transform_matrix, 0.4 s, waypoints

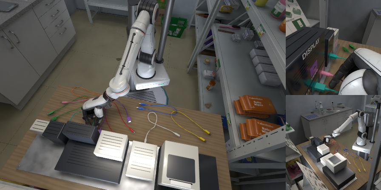R 506 -431 47, 44 -20 -87, -42 -91 0, 2, tips 21 49 177, 22 84 178, 9 61 105, -14 57 94, -30 56 85. Base. Camera 866 -269 810, -54 18 -82, 23 97 5
matrix: 0.794 -0.416 0.444 0.506 -0.364 -0.910 -0.201 -0.431 0.487 -0.002 -0.873 0.047; gripper: 0.002; thumb: 0.021 0.049 0.177; index: 0.022 0.084 0.178; middle: 0.009 0.061 0.105; ring: -0.014 0.057 0.094; little: -0.030 0.056 0.085
base: 0.000 0.000 0.000

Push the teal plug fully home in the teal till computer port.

matrix: 0.793 -0.416 0.445 0.510 -0.363 -0.909 -0.202 -0.435 0.489 -0.002 -0.873 0.045; gripper: 0.000; thumb: 0.021 0.056 0.177; index: 0.024 0.075 0.178; middle: 0.009 0.062 0.105; ring: -0.014 0.057 0.093
